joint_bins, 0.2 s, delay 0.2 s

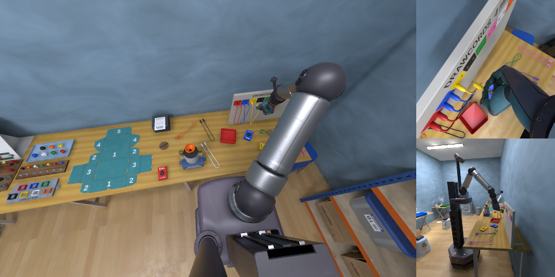R joints 37 50 9 83 6 33 52, 599 -237 224, 24 61 -76, 20 -79 -57, 0, tips 18 39 106, 19 51 108, 7 46 62, -10 44 55, -22 42 50. Torso joints 791. Base. Camera 10 145 901, 51 -5 -86, -10 -99 0

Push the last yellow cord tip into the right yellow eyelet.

130 130 131 126 129 124 125 0 128 128 128 128 128 128 128 128 128 128 128 128 128 128 128 128 128 128 128
